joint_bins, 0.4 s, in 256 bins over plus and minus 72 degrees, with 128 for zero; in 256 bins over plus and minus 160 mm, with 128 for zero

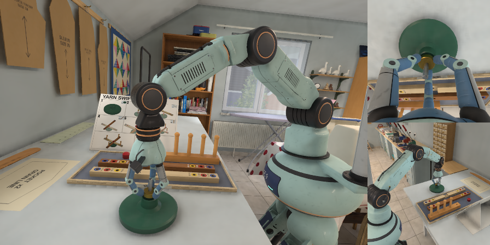R joints -29 49 69 -4 59 62, 529 303 918, -4 -2 -100, 86 -51 -2, 29, tips 0 -27 146, 17 9 145, -19 11 145. Torso joints 295. Base. Camera 422 728 1212, 6 -97 -22, -99 -8 8

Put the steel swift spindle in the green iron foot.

128 129 128 128 127 128 26 128 128 128 128 128 128 127 128 129 128 128 128 128
